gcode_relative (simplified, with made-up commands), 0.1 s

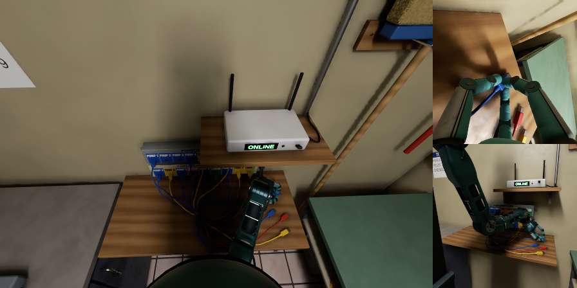R 519 -281 917, 18 -71 -68, -75 -55 37, 7, tips 0 -16 152, 3 2 150, -15 8 152. Base. Camera 110 -2 1678, 68 -2 -73, -3 -100 0

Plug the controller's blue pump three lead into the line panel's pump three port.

G91 G1 X0.0 Y0.1 Z6.3 A0.0 B0.0 C0.0 S0.0
M100 (thumb) 0.0 -1.1 -0.1
M100 (index) 1.3 0.6 0.6
M100 (middle) -1.2 0.8 0.6
